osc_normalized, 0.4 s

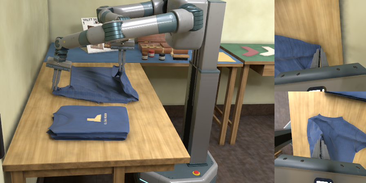R 424 137 153, 0 0 -100, 100 -8 0, 5. L 799 124 39, 21 0 -98, 98 -5 21, 4. Base. Camera 638 1857 710, -17 -91 -37, -99 16 5

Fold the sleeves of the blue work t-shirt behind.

[0.036, -0.086, 0.130, -0.005, 0.057, -0.141, 0.93, 0.000, 0.000, 0.000, 0.000, 0.000, 0.000, 0.92, 0.000, 0.000, 0.000]
